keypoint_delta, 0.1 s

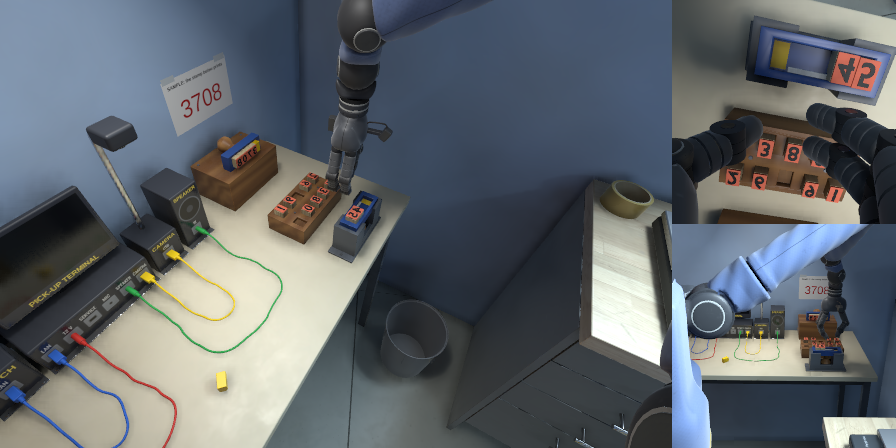R 55 519 624, 0 100 0, -36 0 -93, 34, tips 0 -29 177, 15 28 178, -15 28 179. Base. Camera 665, 4 74 67, 100 -6 0

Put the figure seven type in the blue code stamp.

R491501518517500485485500516t500500500i500500500m500500500 B500500500
